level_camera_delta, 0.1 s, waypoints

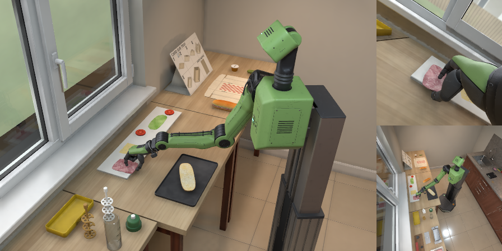R -244 1256 1545, -25 97 -3, -92 -23 31, 26, tips 15 18 124, 15 75 125, 6 44 74, -10 40 66. Base. Camera 1281, 1 55 84, 100 -2 0

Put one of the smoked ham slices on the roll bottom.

R500499499501500494493t500505500i500495500m500500499r500500500 B500500499
